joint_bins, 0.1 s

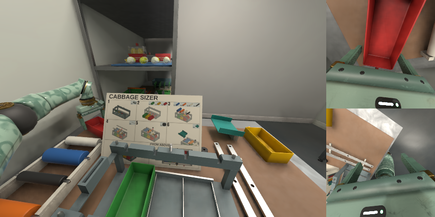R joints 161 62 -111 107 -112 138 -157, 453 -331 232, 0 0 -100, -50 -87 0, 110. L joints 124 64 -108 46 -119 113 -151, 559 625 52, 1 -1 -100, -100 10 -1, 102. Torso joints 153. Base. Head 25 25. Camera 240 39 395, 82 38 -42, 42 -91 0

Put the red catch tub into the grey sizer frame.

128 128 128 128 128 128 128 255 128 128 128 128 128 128 128 236 128 128 128 128 128 128
